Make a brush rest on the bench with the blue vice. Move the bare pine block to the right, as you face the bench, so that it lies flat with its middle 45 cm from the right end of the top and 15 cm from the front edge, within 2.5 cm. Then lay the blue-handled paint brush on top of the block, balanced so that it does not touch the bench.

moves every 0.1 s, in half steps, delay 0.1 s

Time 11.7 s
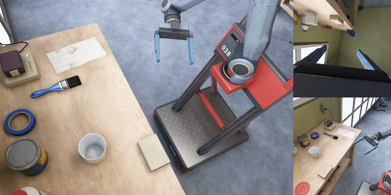C561 R545683394502512401600505502128e609598431

hold
R496504483506500501500
R490514459515498504500
R482522433523496506500
R477530415532494508500
R476532406534494508500
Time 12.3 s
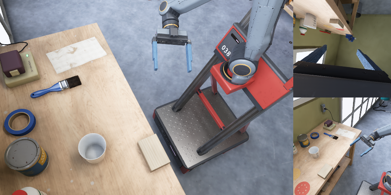C561 R542687380504528404599508507128e614597425

R474532407536494507500
R473534405537492509500
R473532405535492510500
R473532405536492507500
R472530408535490506500
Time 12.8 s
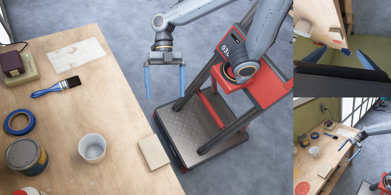C561 R535696354509559420598511519128e616596418

R471530409533490507500
R474532410533488507497
R475536408535488506500
R475542411534488504500
R478548421534488504500
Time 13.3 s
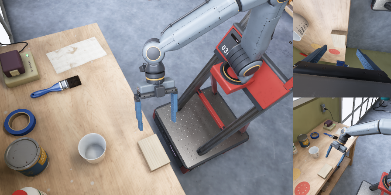C561 R528706328515582444594507534125e604600406

R483558435531488503500
R493556457523490502500
R497550478516492502500
R502532492510496501500
hold
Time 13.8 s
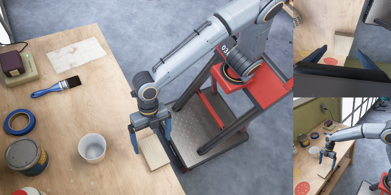C561 R526719317518591464590499543125e593606394

hold
hold
R500502500499500503484
R503516493
R506532487500500500480
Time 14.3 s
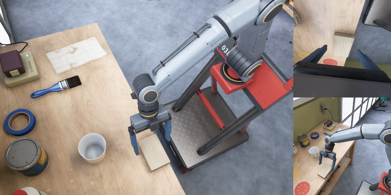C561 R526721317516592463590501543125e593606394

R509540484
R509538484
R506530487
R503520491
R502508496
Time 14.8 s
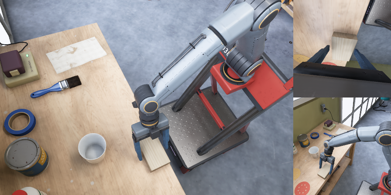C561 R528730313517592464590500543105e590608390

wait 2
R500500500500500500460
R500502500500500500460
R500502500500500500460
hold
R500500500500500500460
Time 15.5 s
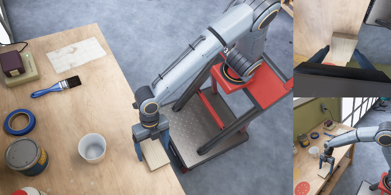C561 R528731313517592464591500543088e590608390

R500500500500500500490
R500500500500500500490
R500500500500500500490
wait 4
R498480504
R494460509
R479444523500502500500
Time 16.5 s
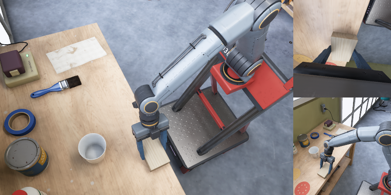C561 R528726314517592464591500542084e591607391

R462442540500506500500
R444458561500508500500
R432480574500508500500
R426494580500508500500
R426496580500508500500
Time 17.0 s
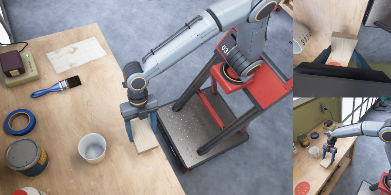C561 R512717331514591462593500536084e588607399

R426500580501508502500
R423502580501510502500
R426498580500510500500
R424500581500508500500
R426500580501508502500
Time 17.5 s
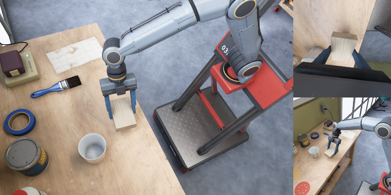C561 R491717353511591461596500529084e577611405

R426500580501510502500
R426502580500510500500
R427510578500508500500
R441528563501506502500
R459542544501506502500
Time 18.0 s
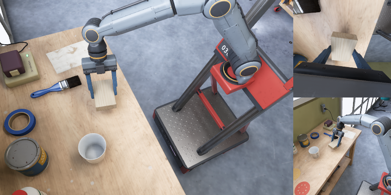C561 R471721375508591460598500521084e565620413

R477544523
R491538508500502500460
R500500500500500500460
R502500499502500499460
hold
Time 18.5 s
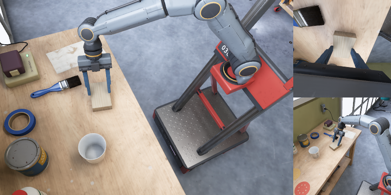C561 R468724378508591460598500519053e562622414

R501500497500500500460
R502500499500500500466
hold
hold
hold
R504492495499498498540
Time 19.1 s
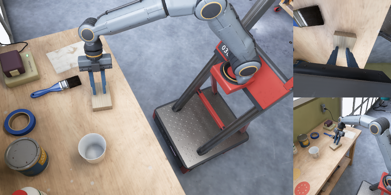C561 R468725377507591460598501519009e562622414

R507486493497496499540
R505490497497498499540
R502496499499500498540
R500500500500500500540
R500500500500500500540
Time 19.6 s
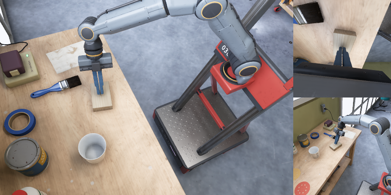C561 R469723376509591459598500521025e562622414

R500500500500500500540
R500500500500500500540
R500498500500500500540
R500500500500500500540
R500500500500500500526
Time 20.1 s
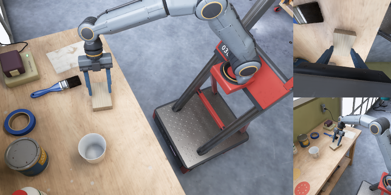C561 R469723376509591459598500521080e562622414

hold
hold
hold
hold
hold
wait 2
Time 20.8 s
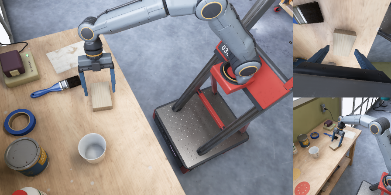C561 R469723376509591459598500521106e562622414

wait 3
R502520499
R502538496
R502538496
R502524499
R500512500
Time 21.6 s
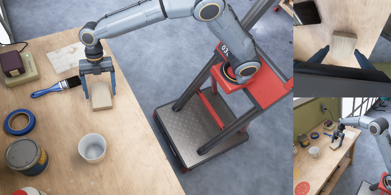C561 R470730376509591459598500521106e561624414

hold
hold
R500500500500498500460
R500500500500498500460
R500500500500500500460
